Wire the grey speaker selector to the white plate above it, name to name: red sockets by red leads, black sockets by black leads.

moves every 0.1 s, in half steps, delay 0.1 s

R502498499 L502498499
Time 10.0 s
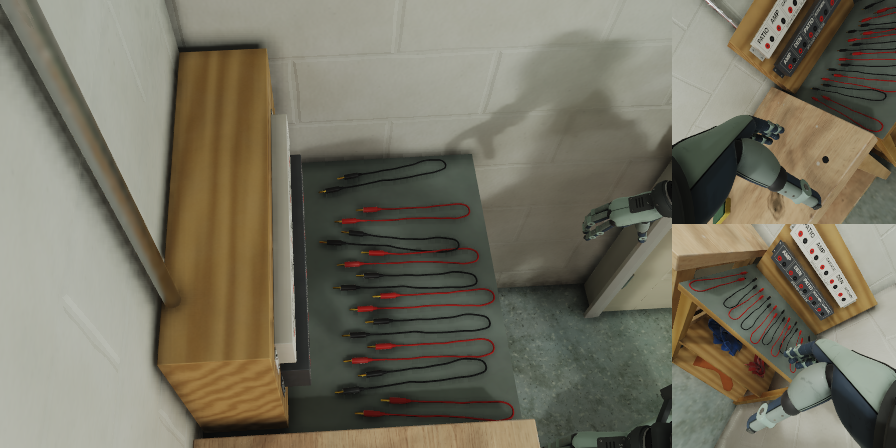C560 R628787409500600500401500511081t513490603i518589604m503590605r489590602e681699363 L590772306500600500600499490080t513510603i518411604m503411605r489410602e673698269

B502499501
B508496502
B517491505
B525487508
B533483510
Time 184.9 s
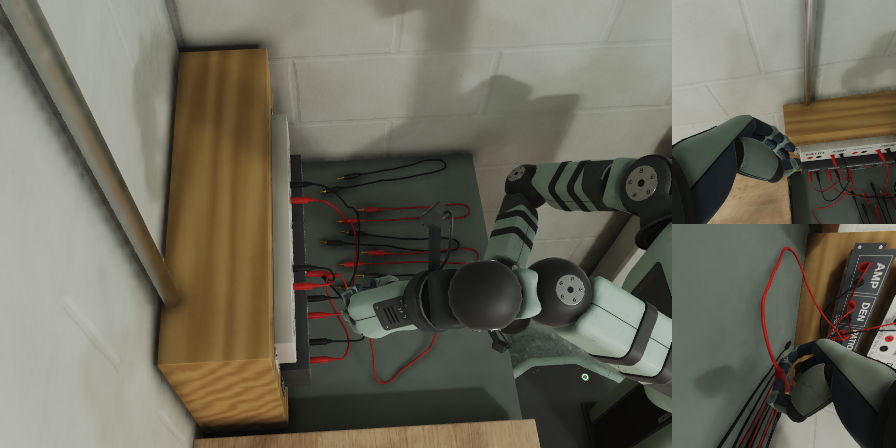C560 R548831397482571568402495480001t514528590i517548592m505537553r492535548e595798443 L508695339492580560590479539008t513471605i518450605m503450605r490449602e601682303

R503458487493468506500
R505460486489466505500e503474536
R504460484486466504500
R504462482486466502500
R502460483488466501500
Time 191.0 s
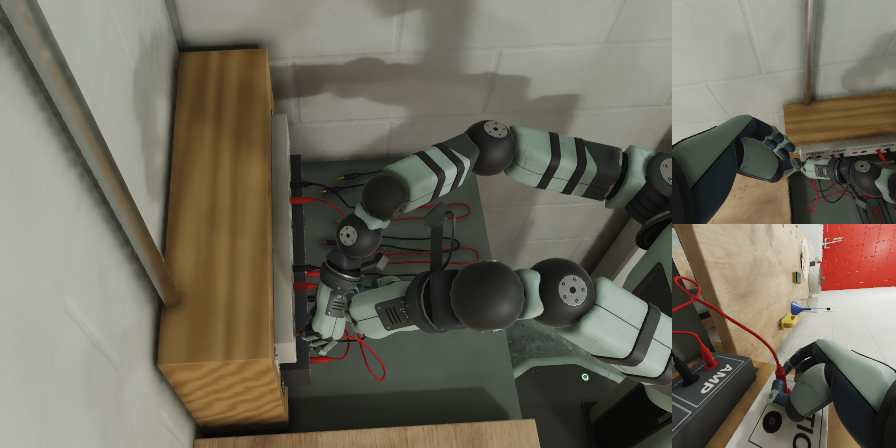C560 R487774355444583495509500400002t515528590i516548592m505538553r492536547e561736422 L508695339492579560590479539008t513471605i518450605m503450605r490449602e601682303

Rt501513493i502488493
Rt500511495i501490495
R500498500t500503499i500496498
Rt500499500i500501500
hold
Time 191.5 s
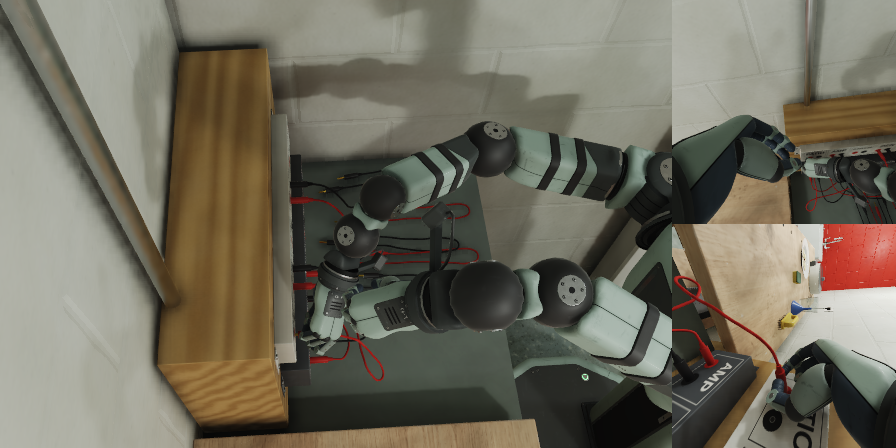C560 R486774355444583495509500400002t516528590i516548592m505538553r492536547e561735421 L508695339492580560590479539008t513471605i518450605m503450605r490449602e601682303

Rt500499500
Rt500499500i500501500
Rt500496500i500503500
Rt499493501i499507499m500499503r500499502
Rt499496500m500500505r500499504
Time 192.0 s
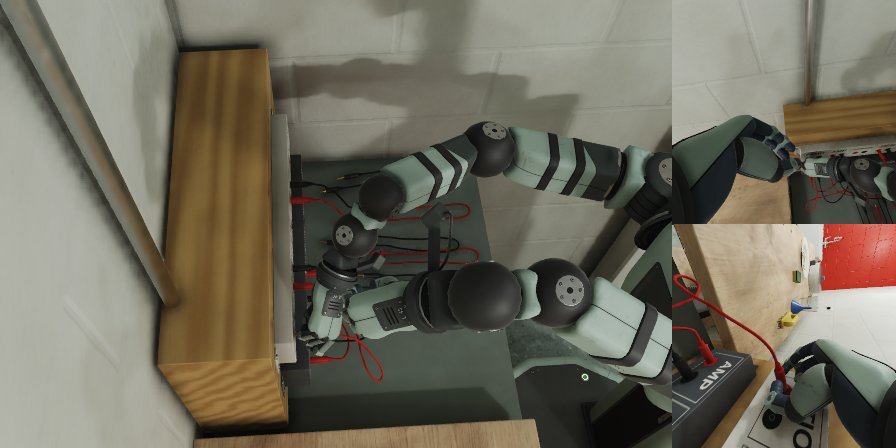C560 R486774355444583495509500400007t516525590i516551592m505538553r492536547e561735421 L508695339492580560590479539008t513471605i518450605m503450605r490449602e601682303

Rt499499500m500500505r500500505
Rt499502500i499501500m500500505r500499505
Rm500500504r500499504
R506498500t500501500m500499504r500499503
R513498501
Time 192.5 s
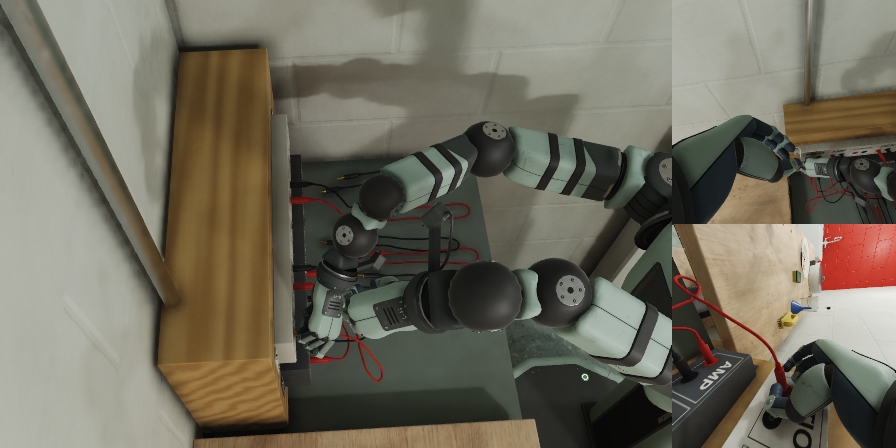C560 R486774355444583495509500400011t514523591i514556591m505537560r492534554e561735421 L508695339492580560590479539008t513471605i518450605m503450605r490449602e601682303

R521498501t500501500i500498500r500500501
R527498501
R529496501t500506498i501494498m500500499r500500499
R521498501t500501500i500499500m500501500r500500501
Rt501504498i501496498m500500499r500500499
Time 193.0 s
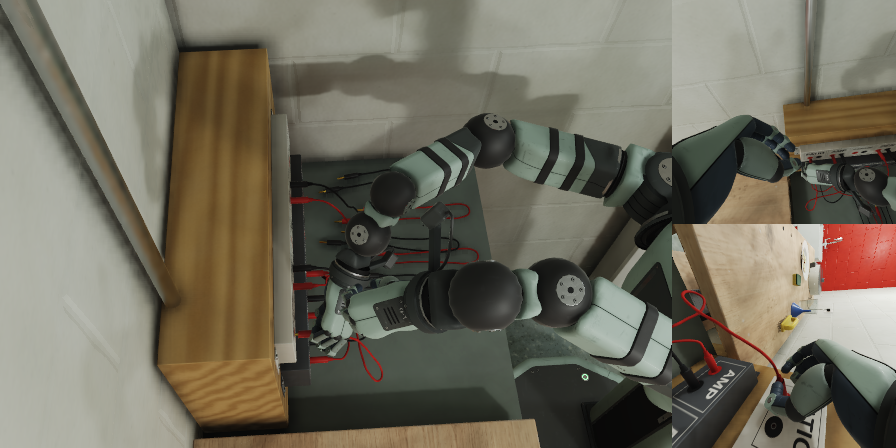C560 R491773355444583495509500400006t514526590i515552591m505536562r492534555e562736426 L508695339492580560590479539008t513471605i518450605m503450605r490449602e601682303

Rt500499501i500502501m500500501r500500501
R502498499
Ri500500501
Rt500503500i500496500
R502498499t500505500i500495500
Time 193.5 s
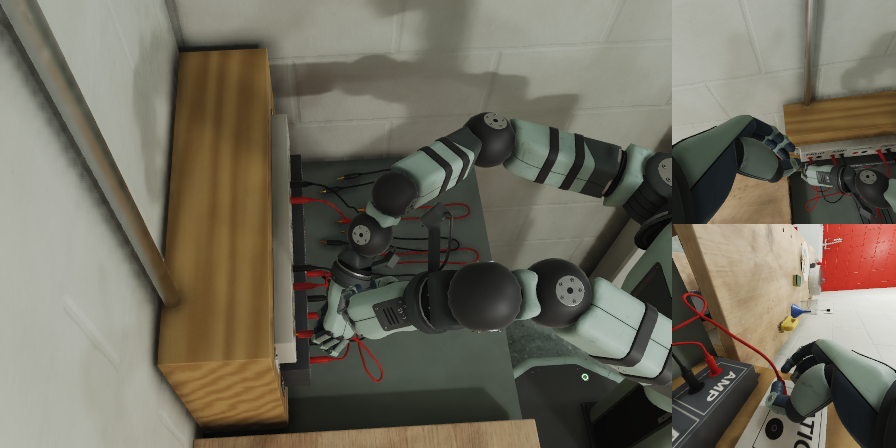C560 R491774355444583495509500400005t515526591i515552591m505536562r492534556e562736427 L508695339492580560590479539008t513471605i518450605m503450605r490449602e601682303

Ri500495500
R502500499t500503500i501495500
Rt500502500i501495500
Rt500503500i501495500
Rt500503498i500496498
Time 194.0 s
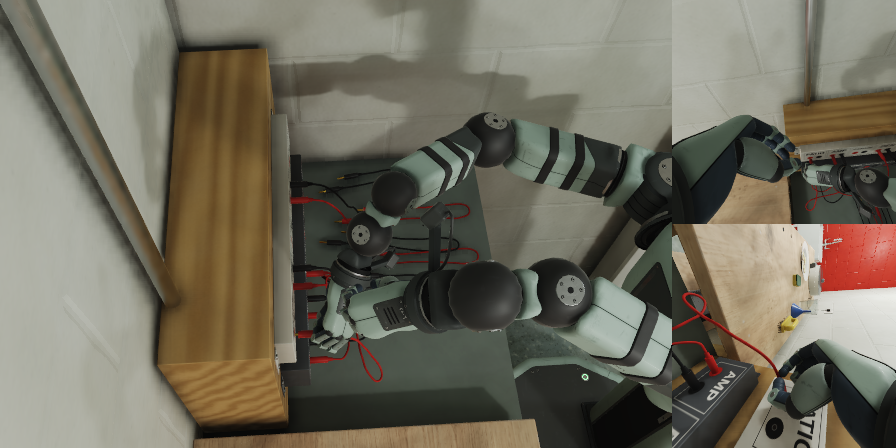C560 R491774355444583495509500400000t515530591i516546592m506536562r492534556e562736426 L508695339492580560590479539008t513471605i518450605m503450605r490449602e601682303

Rt501513492i502488491m500500498r500500498
Rt503521484i504482483m500500497
Rt504523482i505480481r500500497
R502498499t504524482i505478481m500500497
Rm500500497r500500498
R498498499r500500498
R493498498t504525481i505477480m500500497r500500498
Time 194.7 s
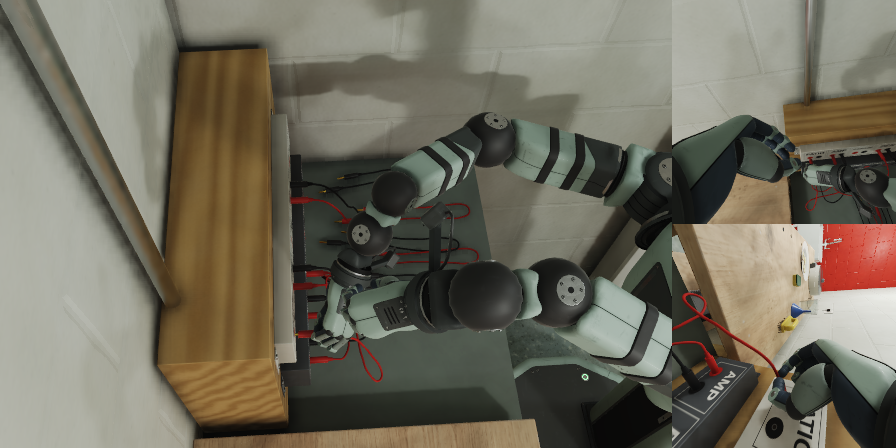C560 R491774355444583495509500400000t515531591i516546592m506536558r492534552e562736426 L508695339492580560590479539008t513471605i518450605m503450605r490449602e601682303

R487496499
R481498499m500500497r500500498
R475500500
R480508501t504521485i505480483m500501498r500500498
Rt504521485r500501498
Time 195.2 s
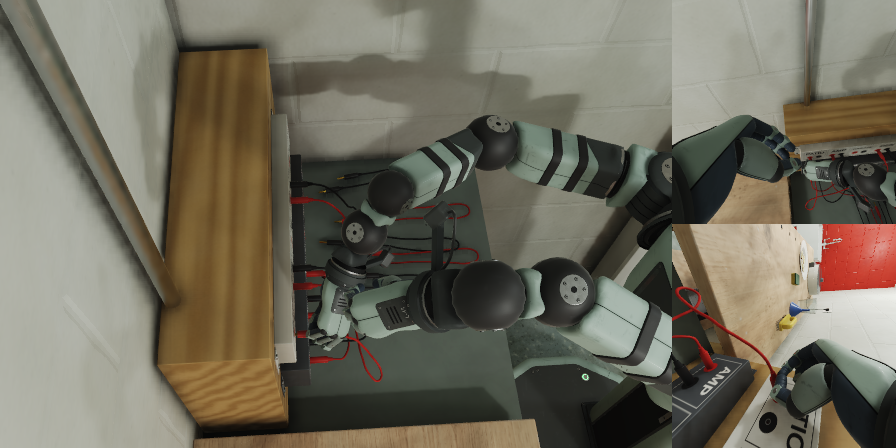C560 R489772355444583494509500400000t515535589i516542590m506536554r492534549e562735423 L508695339492580560590479539008t513471605i518450605m503450605r490449602e601682303

R488512503i505480483m500501499
Rt504521484i505480482
Rr499501499
hold
Rt504519486i505481484m500501499r500501499
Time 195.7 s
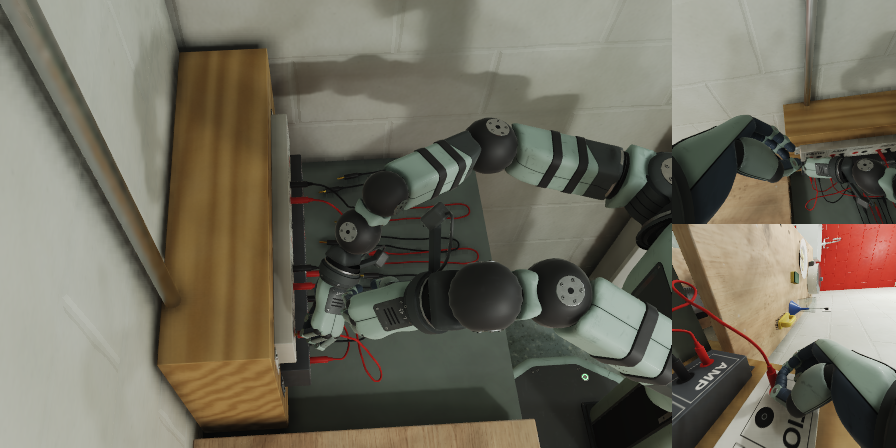C560 R487771355444583495509499400000t515535589i516542591m506538553r492535547e561734421 L508695339492580560590479539008t513471605i518450605m503450605r490449602e601682303

R498506501t503515490i504485489m500500498r500501498
R498500499t502512492i503488491
R500498500t501506495i502494495m500499501r500499501e497506488
R506500500t500495499i500506499m500499507r500498506e500506500
Rt500487502i499515501m500498508r501497507e501504502
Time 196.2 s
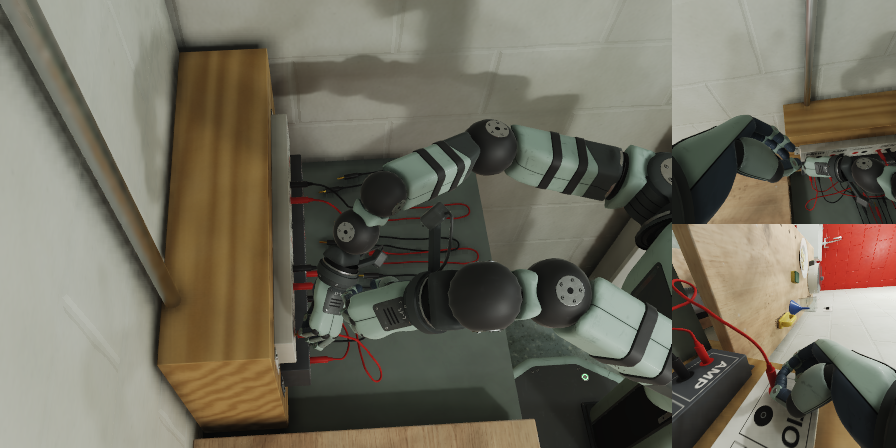C560 R486771355444583495509500400000t515535589i516542591m506538551r491536546e561734420 L508695339492579560590479539008t513471605i518450605m503450605r490449602e601682303

R511498501t500486503i499515502m500500508r500499507
R513500501t500491502i499510502m500500505r500500505
R515504500t500498500i500501500
R519510501t500501500i500498500
R525512502t500502500
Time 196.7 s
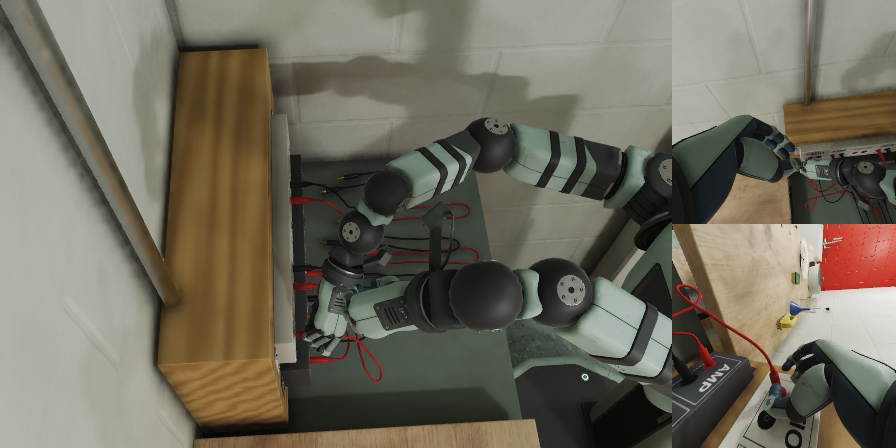C560 R488772355444583495509500400012t514522591i515557592m506536562r492534555e562735423 L508695339492580560590479539008t513471605i518450605m503450605r490449602e601682303

R517506502
R508500500
Rt500501500
Rt500501500i499499500
Rt500499500i500498500
R503502497t500503500i500495500
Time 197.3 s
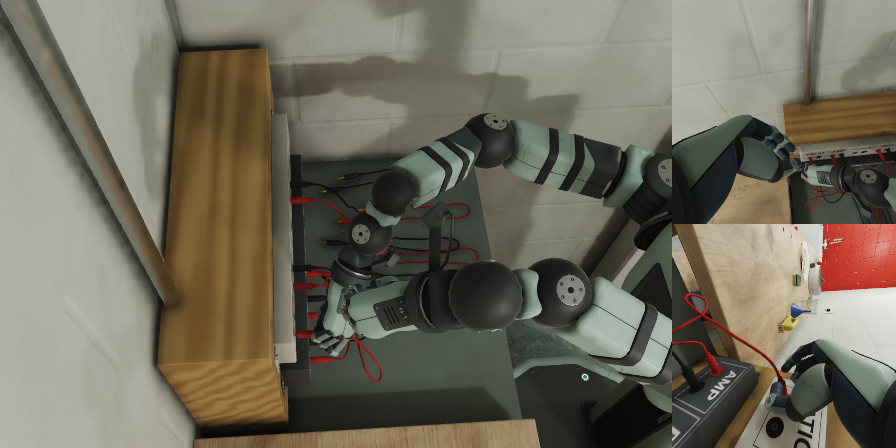C560 R491774356444583495509500400008t514525591i515555592m506536562r492534555e562737426 L508695339492580560590479539008t513471605i518450605m503450605r490449602e601682303

R505504497t500504500
Ri500495500
R504500499t500503500i501495500
Ri501495500
Rt500502500i501495500
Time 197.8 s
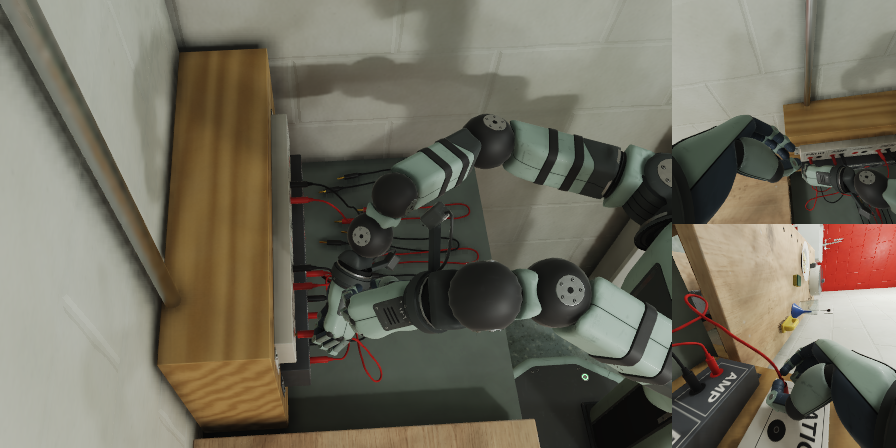C560 R491774355444583495509500400001t514528591i515548592m506536562r492534555e562737426 L508695339492580560590479539008t513471605i518450605m503450605r490449602e601682303

Rt500503500i500496500
Rt500501500i500495499
Rt501504498i501496498
Rt502513493i503488492m500500498r500500498
Rt503520487i504482485m500500497
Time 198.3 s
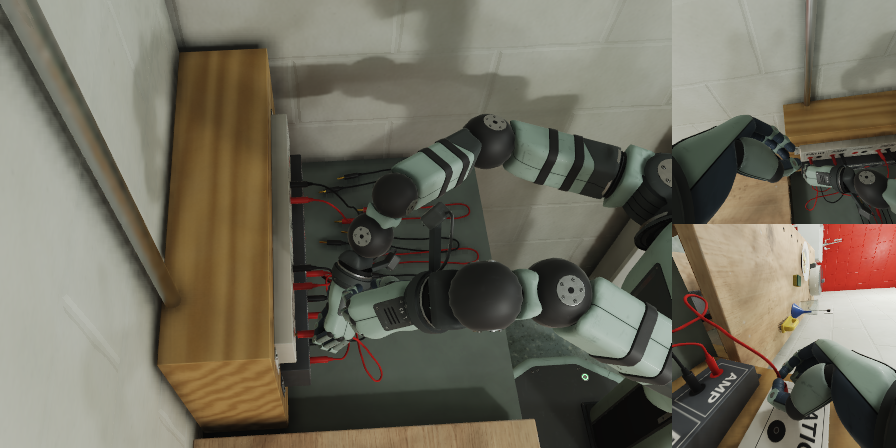C560 R492774355444583495509500400000t515530591i516543592m506536562r492534555e562737426 L508695339492580560590479539008t513471605i518450605m503450605r490449602e601682303

R499498498t503522485i505481483r500500498
R498496499t502518489i504484487m500500497r500500498
R494496500t502513493i503488492r500500498
R487496499t501510495i502491494m500500497r500500498
R482498501t501508497i502493496r500500498
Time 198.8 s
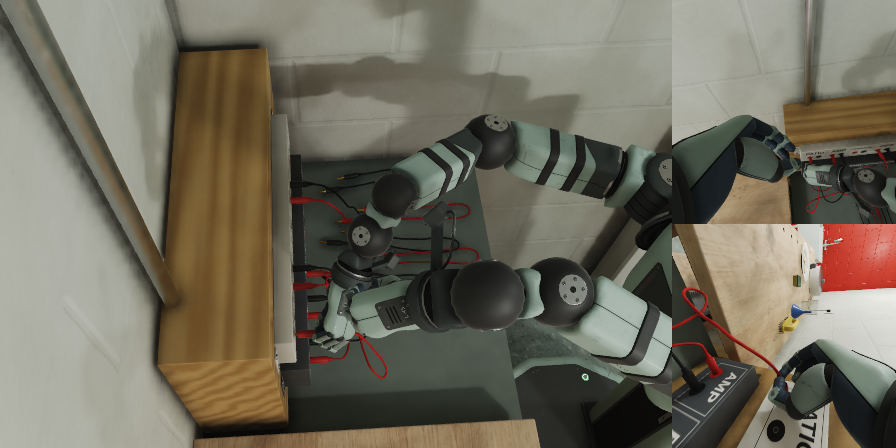C560 R491774355445583495509500400000t515531590i516542591m506536557r492534552e562737426 L509695339492580560590479539008t513471605i518450605m503450605r490449602e601682304

R475498500t501509496i502492495m500501498
R473500501m500501500r500501499
Rt501510495i502491494
Rt500511495i502490494
Rt500512495m499500501
